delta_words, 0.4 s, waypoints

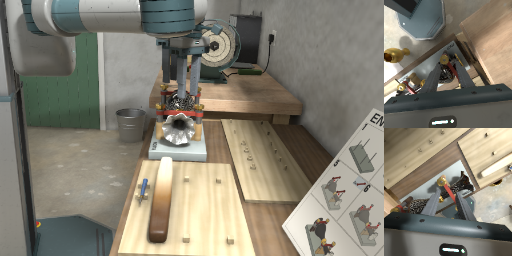R 0 256 1066, -1 100 0, -64 0 -77, 46. L -65 257 1277, 1 100 0, 42 0 91, 46. Base. Camera 1237, 2 33 94, 100 -5 0

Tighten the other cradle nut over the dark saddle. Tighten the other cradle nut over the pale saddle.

R right 38 down 2 away 1 ccw 12 tipright 1 L left 19 down 1 near 1 ccw 6 B500500500
